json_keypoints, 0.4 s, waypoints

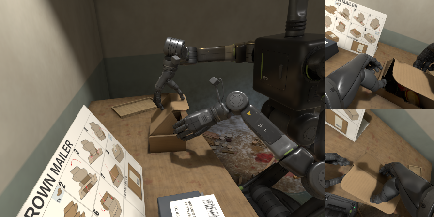R 493 -63 971, -38 5 -92, 92 -10 -39, 82, tips 15 -2 125, 21 95 125, 4 95 125, -13 96 122, -28 96 107. L 485 56 917, 39 -69 -61, -87 -49 -1, 32, tips 15 -23 124, 21 -70 126, 4 -69 125, -13 -70 121, -27 -72 109. Base. Camera 646 714 1277, -13 -91 -39, -98 17 -6
{"right": {"points": [539.4, -68.3, 1082.0, 446.7, -57.5, 991.0, 539.9, -68.1, 951.6], "thumb": [14.6, -1.6, 124.6], "index": [21.0, 94.9, 125.5], "middle": [4.0, 95.4, 125.4], "ring": [-12.7, 95.8, 121.7], "little": [-27.6, 96.1, 106.5]}, "left": {"points": [438.5, 138.4, 990.1, 462.0, 43.1, 916.4, 507.6, 68.4, 916.7], "thumb": [14.7, -22.7, 124.4], "index": [20.9, -70.4, 125.6], "middle": [4.3, -69.3, 125.4], "ring": [-12.7, -70.1, 121.4], "little": [-27.2, -72.2, 109.1]}, "base": [0.0, 0.0, 0.000]}

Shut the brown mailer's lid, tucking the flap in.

{"right": {"points": [539.4, -67.8, 1081.3, 446.8, -56.9, 990.4, 539.4, -67.5, 951.1], "thumb": [14.6, -1.5, 124.6], "index": [21.0, 94.8, 125.5], "middle": [4.1, 95.3, 124.6], "ring": [-12.6, 96.0, 121.5], "little": [-27.6, 96.3, 106.9]}, "left": {"points": [493.0, 165.2, 1011.9, 488.5, 74.6, 929.2, 539.3, 86.9, 929.4], "thumb": [14.7, -23.1, 124.4], "index": [20.9, -70.7, 125.0], "middle": [4.4, -69.4, 125.5], "ring": [-12.9, -70.6, 121.4], "little": [-27.1, -72.6, 109.1]}}
